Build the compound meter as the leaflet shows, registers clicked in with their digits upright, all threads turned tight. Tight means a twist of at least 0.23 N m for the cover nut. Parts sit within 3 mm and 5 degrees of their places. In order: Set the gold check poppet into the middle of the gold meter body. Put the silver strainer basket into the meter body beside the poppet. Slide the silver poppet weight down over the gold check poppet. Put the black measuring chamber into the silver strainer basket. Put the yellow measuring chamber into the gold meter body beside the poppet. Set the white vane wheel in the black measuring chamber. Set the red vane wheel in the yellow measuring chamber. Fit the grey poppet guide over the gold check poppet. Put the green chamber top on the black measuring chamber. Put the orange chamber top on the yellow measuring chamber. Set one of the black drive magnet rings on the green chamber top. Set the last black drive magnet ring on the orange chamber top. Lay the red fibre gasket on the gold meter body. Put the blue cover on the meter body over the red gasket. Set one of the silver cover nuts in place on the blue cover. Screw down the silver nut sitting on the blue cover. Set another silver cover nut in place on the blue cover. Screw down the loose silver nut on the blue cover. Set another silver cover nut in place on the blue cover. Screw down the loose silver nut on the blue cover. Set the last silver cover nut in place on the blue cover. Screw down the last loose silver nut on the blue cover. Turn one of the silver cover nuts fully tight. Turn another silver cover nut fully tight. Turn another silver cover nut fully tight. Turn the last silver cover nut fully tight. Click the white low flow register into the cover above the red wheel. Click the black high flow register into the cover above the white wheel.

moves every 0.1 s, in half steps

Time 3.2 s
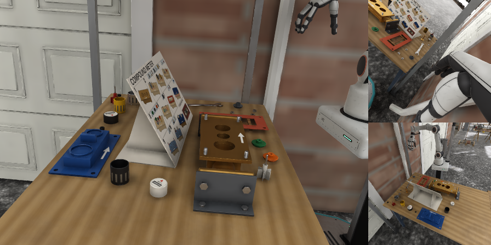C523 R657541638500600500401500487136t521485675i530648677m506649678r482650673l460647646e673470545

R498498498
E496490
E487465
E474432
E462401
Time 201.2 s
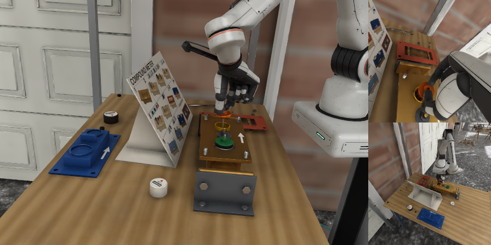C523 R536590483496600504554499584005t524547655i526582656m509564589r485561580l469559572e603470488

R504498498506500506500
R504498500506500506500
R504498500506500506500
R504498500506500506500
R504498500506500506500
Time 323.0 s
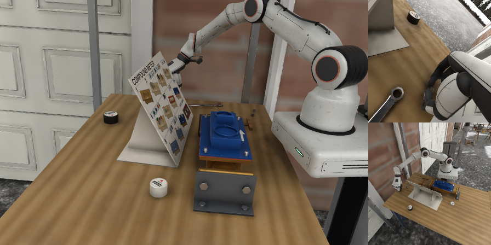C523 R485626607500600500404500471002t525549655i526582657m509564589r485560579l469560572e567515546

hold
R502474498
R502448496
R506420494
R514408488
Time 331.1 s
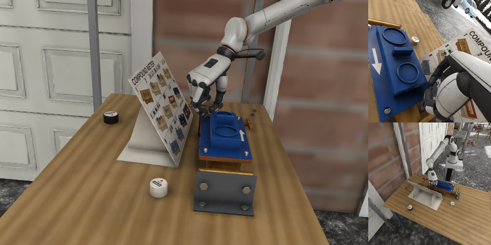C523 R524598498500600500420500440002t524549655i526582657m509564589r486561579l469560572e634489488

R502502500
R502500500
R502502500
hold
R502500500
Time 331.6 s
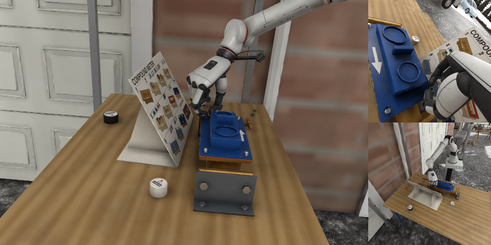C523 R523599498500600500420500440002t524549655i526582657m509564589r486561579l469560572e633490488

R502502500
hold
R502498500
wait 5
Rt500505499i501494497
Rt500502500i500497499
Rt500499500i500501500
hold
Rt500497500i500502500
Rt500497500i500503500
Rt500496500i499504500
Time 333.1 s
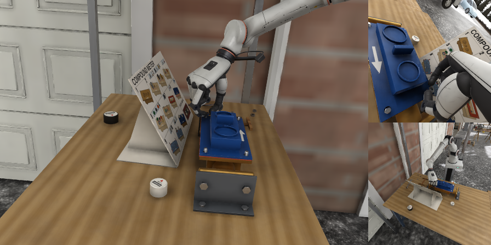C523 R523600498500600500420500440007t524546655i526584657m509564589r486561579l469560572e633490488

Rt500499500i499504500m500499505r500498503l501498503
Rm500499508r500499505l500499505
Rm500499508r500496507l501497508
Rm500500509r500498509l501499504
R502498502498500502500m500500503r500500506l501499503
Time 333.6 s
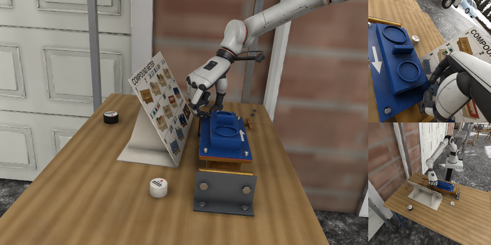C523 R523600498500600500420500440008t524546655i525588657m509562598r486557587l469557579e633490488

R500500508498500504500m500500503r500501505l500500502
R500502510496500506500m500500503r500500503
R500504508l500500502
R502506504m500500503r500499502l501500502
R502508500500500502500m500500503l501500502
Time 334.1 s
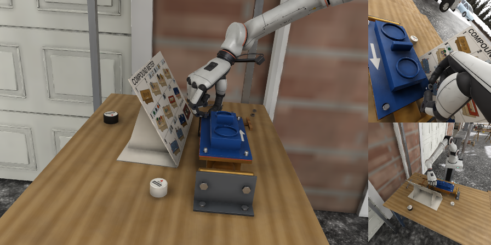C523 R523601500497600498420496440008t524546655i525588657m509562604r486557593l469557582e633491490

R502508498
R502506498l500499501
R502498500l500499501
hold
Rl501499501
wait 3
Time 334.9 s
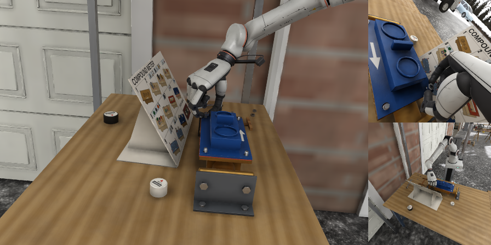C523 R523601500496600498420496440008t524546655i525588657m509562605r486557594l470555584e633491490

R492496512
R484494520t501512495i502488495m500500498r500501498l500501498
R492494498t503524489i505478488m500499495r500500496l501501496
R506496468t504531483i506472482r500500496
R525496460t500496502i499501502m499500502r500500502l500499502
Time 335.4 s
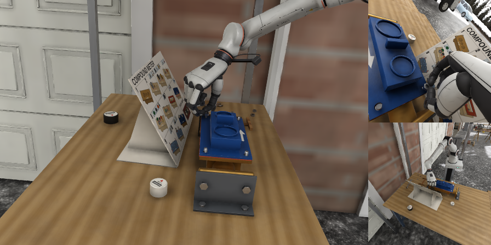C523 R520601502496600498420496440000t521556651i529578653m509561601r486557590l470556581e632492490

R543496463t504496502i498501502m500501498r500501497l500500498
R540498487t507495502i499501502m500500495r500500496l500501497
R516504518t507501500i500497499m500500495r500500496l501501496
R480500534500500500500t501498501i499504501m500499505r500500503l501499504
R464500528i499503501m500500508r500499504l501498504
